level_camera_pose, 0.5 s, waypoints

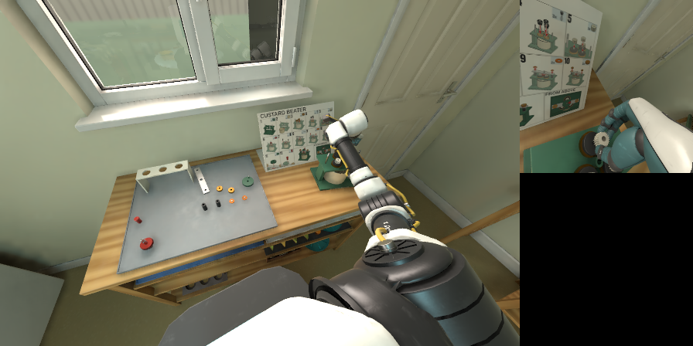R 377 524 619, 1 100 1, 62 -1 78, 12, tips 14 31 124, 24 59 125, 6 57 125, -10 43 56, -22 41 51. Base. Head -25 48. Camera 1542, 0 74 67, 100 0 0
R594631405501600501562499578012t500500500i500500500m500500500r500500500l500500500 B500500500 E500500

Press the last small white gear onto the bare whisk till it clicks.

R594634405501600501562499578000t502518495i498491497m499492496r500499500
